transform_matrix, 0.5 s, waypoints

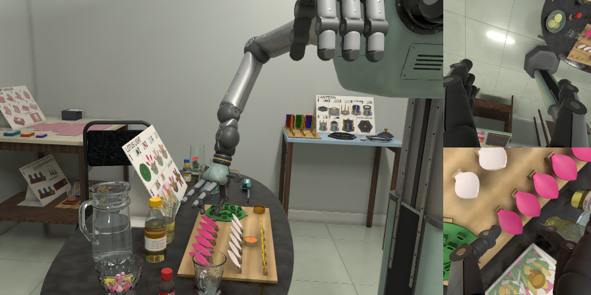R 411 -288 77, 24 26 -94, 70 62 35, 49, tips 0 -34 145, 23 102 129, 0 32 147, -23 102 129. L 376 414 550, 0 0 -100, 0 -100 0, 126, tips 0 76 145, 23 -74 147, 0 -74 147, -23 -74 147. Base. Camera 537 823 530, -14 -97 -22, -99 13 3
right matrix: -0.669 0.703 0.242 0.411 0.743 0.618 0.257 -0.288 0.032 0.352 -0.936 0.077; gripper: 0.049; thumb: 0.000 -0.034 0.145; index: 0.023 0.102 0.129; middle: 0.000 0.032 0.147; ring: -0.023 0.102 0.129
left matrix: 1.000 0.000 -0.001 0.376 0.000 -1.000 -0.001 0.414 -0.001 0.001 -1.000 0.550; gripper: 0.126; thumb: 0.000 0.076 0.145; index: 0.023 -0.074 0.147; middle: 0.000 -0.074 0.147; ring: -0.023 -0.074 0.147
base: 0.000 0.000 0.000

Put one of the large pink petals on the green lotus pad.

right matrix: -0.669 0.703 0.243 0.411 0.743 0.618 0.257 -0.289 0.031 0.352 -0.935 0.047; gripper: 0.048; middle: 0.000 0.032 0.146
